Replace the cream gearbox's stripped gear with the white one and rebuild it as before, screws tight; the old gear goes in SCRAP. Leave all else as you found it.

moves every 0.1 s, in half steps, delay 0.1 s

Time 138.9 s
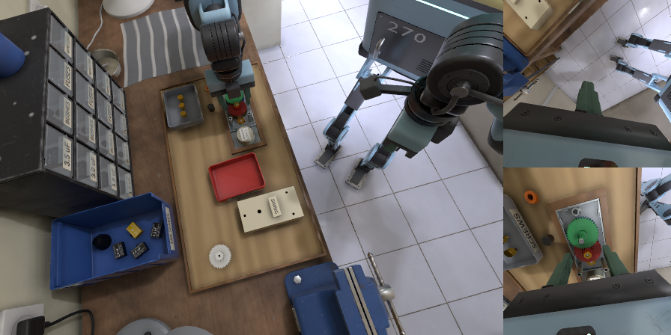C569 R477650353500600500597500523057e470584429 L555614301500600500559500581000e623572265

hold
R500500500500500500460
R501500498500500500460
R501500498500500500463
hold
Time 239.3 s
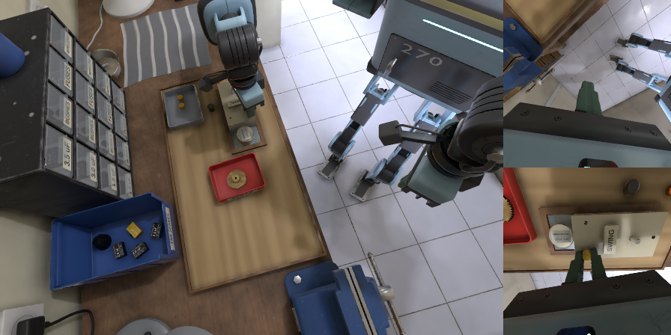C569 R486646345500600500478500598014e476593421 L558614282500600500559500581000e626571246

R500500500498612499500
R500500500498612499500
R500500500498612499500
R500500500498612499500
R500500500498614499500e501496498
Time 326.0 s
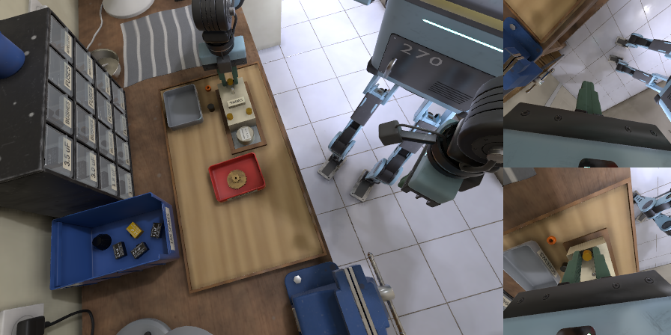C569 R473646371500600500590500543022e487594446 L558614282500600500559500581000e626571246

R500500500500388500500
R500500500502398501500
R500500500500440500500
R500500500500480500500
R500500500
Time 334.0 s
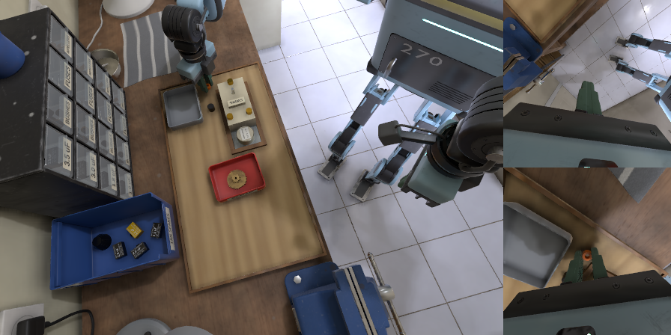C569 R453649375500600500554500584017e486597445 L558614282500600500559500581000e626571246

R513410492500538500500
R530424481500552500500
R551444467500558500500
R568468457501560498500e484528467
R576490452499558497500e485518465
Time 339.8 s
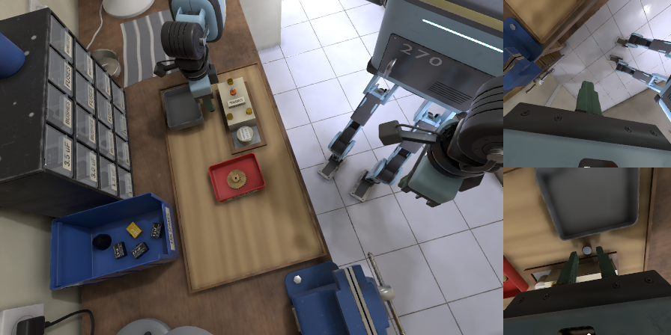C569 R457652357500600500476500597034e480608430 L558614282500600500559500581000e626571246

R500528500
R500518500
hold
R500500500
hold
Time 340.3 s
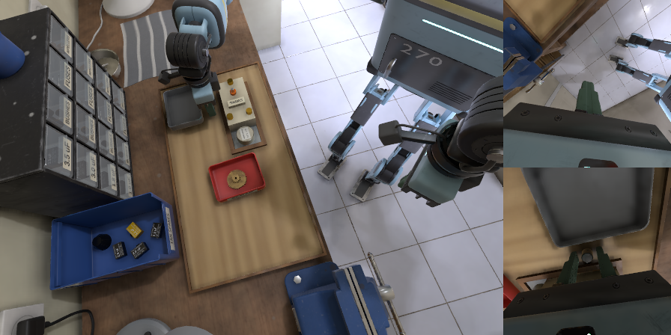C569 R457657357500600500476500597034e480609430 L558614282500600500559500581000e626571246

R500500500500500500466
hold
hold
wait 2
R500496500
R500492500
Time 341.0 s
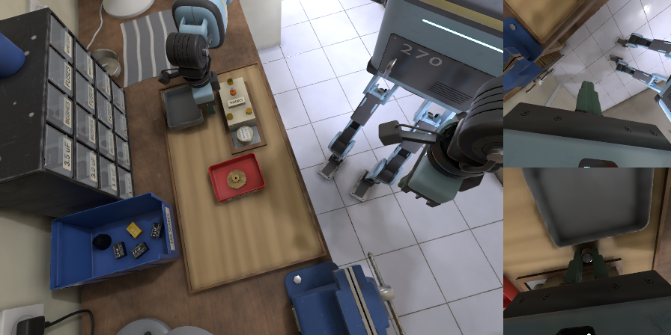C569 R457657357500600500476500597018e480609430 L558614282500600500559500581000e626571246

R500478500
R502462501
R502450501502508501500
R502446501501522498500
R504440501499556497500
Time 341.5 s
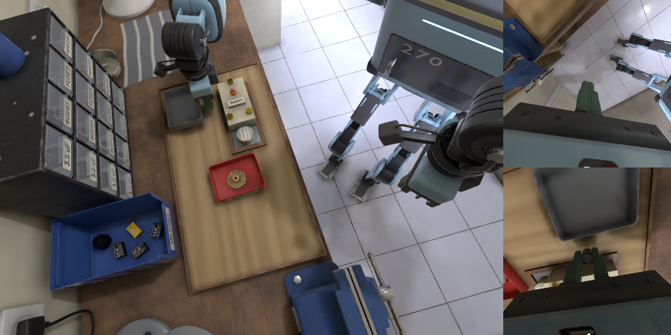C569 R457648357500600500481500598018e479606429 L558614282500600500559500581000e626571246

R509436504500588500500
R524444507500598500500
R539456510501598498500
R549474514499596497500
R555492515498594499500
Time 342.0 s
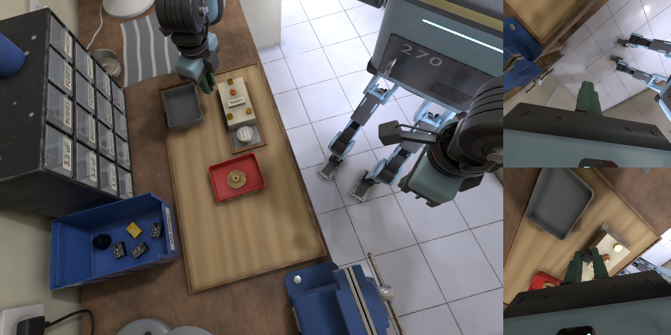C569 R465633359500600500566500575018e479603430 L558614282500600500559500581000e626571246

R552506516498590499500
R544518513499582497500
R530518509501558498500
R512510503501526498500
hold
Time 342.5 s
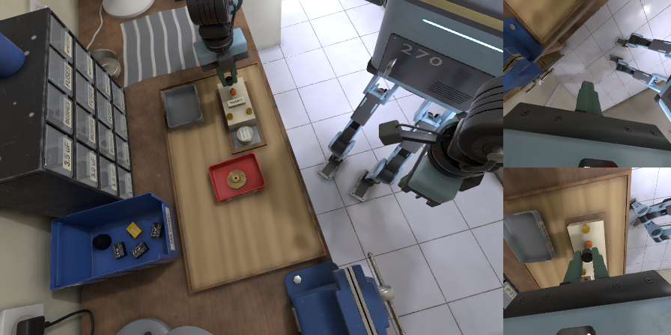C569 R475636362500600500597500525018e481601436 L558614282500600500559500581000e626571246

R498500499500502500500
hold
hold
hold
R500504500
R500508500
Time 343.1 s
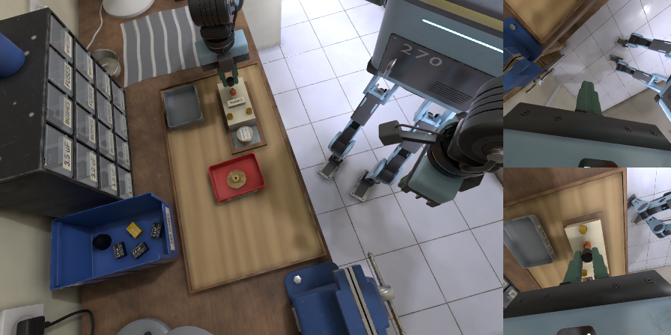C569 R475636362500600500597500524018e481601436 L558614282500600500559500581000e626571246

R500510500
R500510500
R500512500
R500512500
R500512500
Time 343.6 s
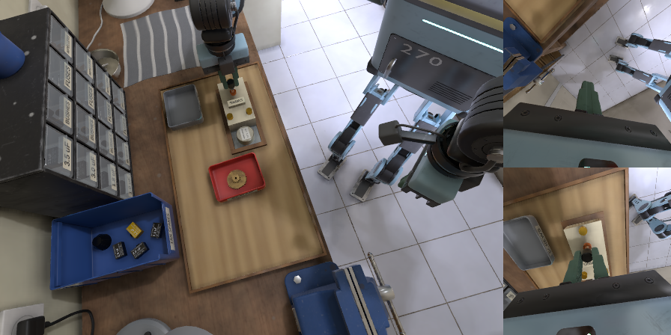C569 R475639362500600500597500524018e482601436 L558614282500600500559500581000e626571246

R501512498
R500510500
R500510500
R500510500
R500512500
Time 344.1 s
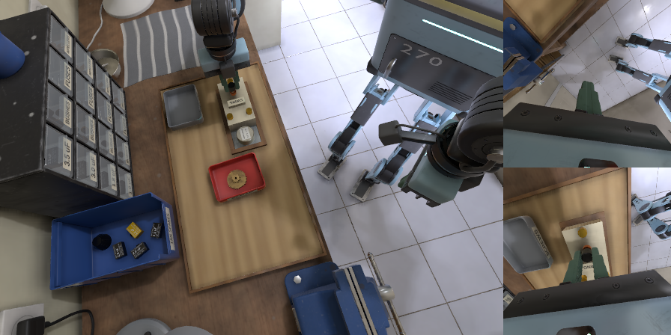C569 R475642362500600500597500524018e482602437 L558614282500600500559500581000e626571246

R500512500
R500512500
hold
R500512500
hold
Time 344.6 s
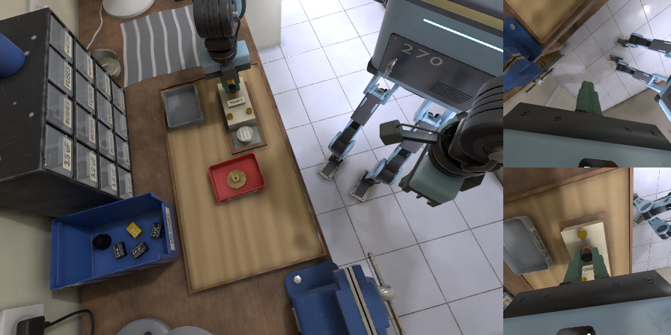C569 R475643362500600500597500524018e482602437 L559614282500600500559500581000e626571246

hold
R500502500
R500496500
R500494500
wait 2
R500500500
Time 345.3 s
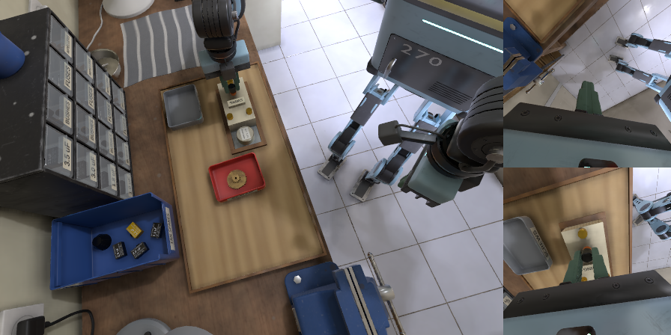C569 R475643362500600500597500524018e482602437 L558614282500600500559500581000e626571246

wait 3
R500500500500500500540 L500500500500500500540
R500500500500500500540 L500500500500500500540
R500500500500500500537 L500500500500500500540
L500500500500500500540
L500500500500500500540
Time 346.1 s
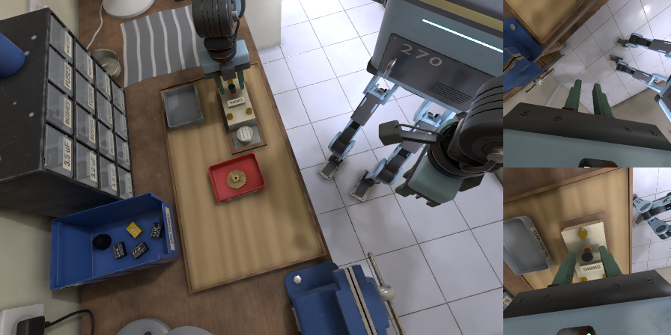C569 R475643362500600500597500524058e482602437 L558614282500600500559500581036e626571246

L500500500500500500540
L500500500500500500540
L500500500500500500537
hold
hold
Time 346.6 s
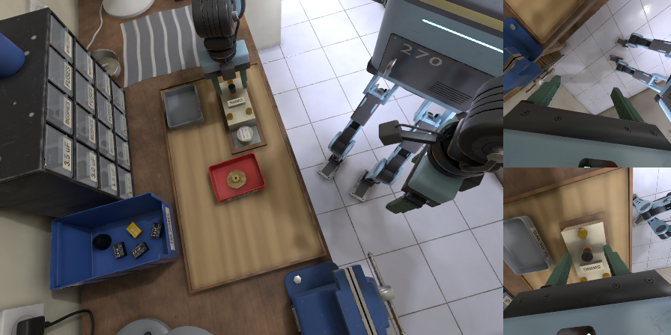C569 R475643362500600500597500524060e482602437 L558614282500600500559500581108e626571246

hold
hold
R500490500
R500466500
R501438498
R501414498
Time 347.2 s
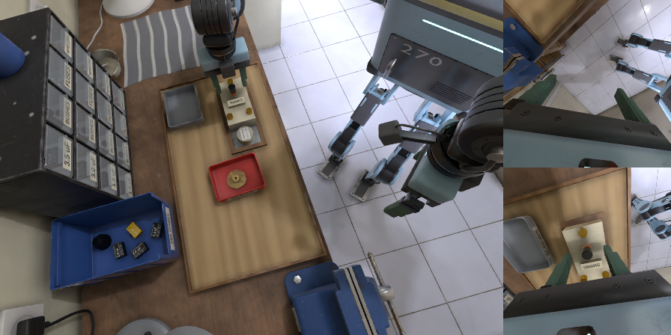C569 R475635362500600500597500524060e481601435 L558614282500600500559500581109e626571246

R500406500e486482474
R502422501e489472481
R501446503e494474491
R500476500500500500500
hold
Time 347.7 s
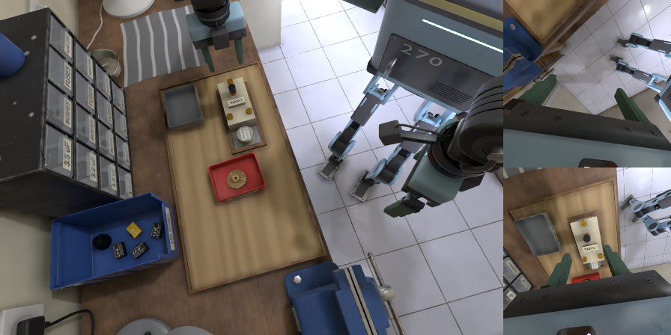C569 R475618362500600500597500524060e479596431 L558614282500600500559500581109e626571246

R500502500
hold
hold
hold
hold
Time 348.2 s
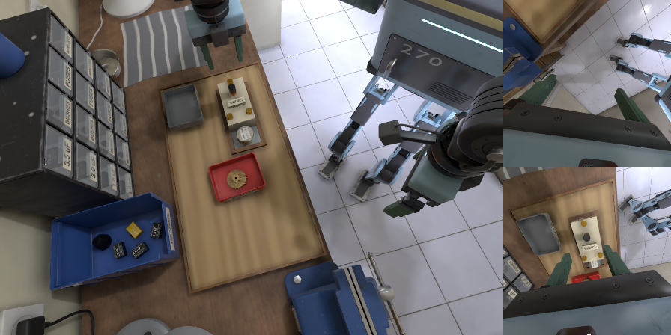C569 R475618362500600500597500524060e479596431 L558614282500600500559500581109e626571246

hold
hold
hold
hold
hold
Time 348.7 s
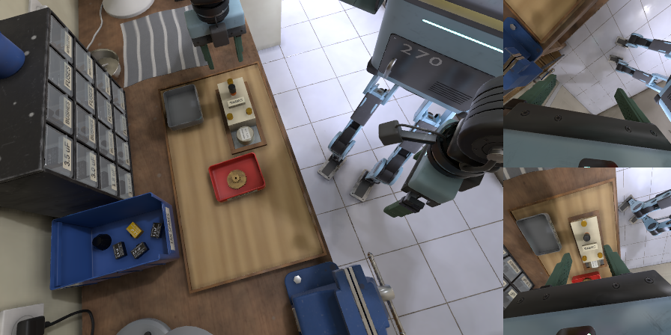C569 R475618362500600500597500524060e479596431 L558614282500600500559500581109e626571246

done
